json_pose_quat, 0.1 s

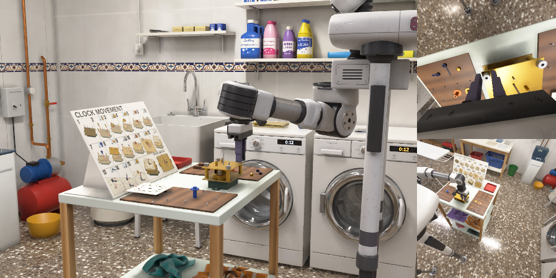R 556 -63 82, 0 0 -100, 6 100 0, 21. Base. Camera 53 1456 403, 37 -91 -16, -93 -38 0
{"arm": {"position": [0.556, -0.063, 0.082], "rotation": [0.001, 0.032, 0.999, -0.002], "gripper": 0.021}, "base": [0.000, 0.000, 0.000]}

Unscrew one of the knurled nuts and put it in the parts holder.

{"arm": {"position": [0.556, -0.062, 0.082], "rotation": [0.000, 0.302, 0.953, -0.002]}}
